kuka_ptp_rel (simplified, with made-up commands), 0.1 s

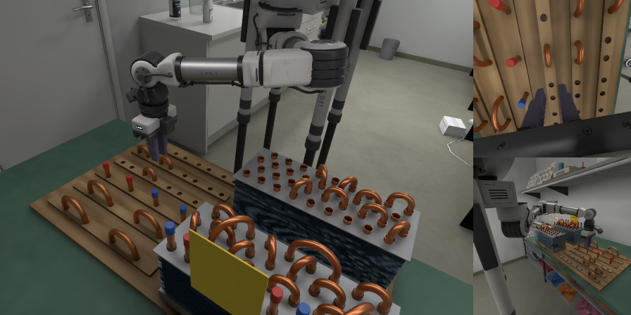R joints -47 100 94 116 82 82 14, 674 -80 122, 0 0 -100, -99 -14 0, 22. Torso joints 672. Base. Camera 1113 415 596, -69 -41 -59, -55 83 7

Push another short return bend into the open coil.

PTP_REL {A1 1.96, A2 -0.70, A3 0.97, A4 -0.85, A5 0.84, A6 -0.48, A7 0.83}
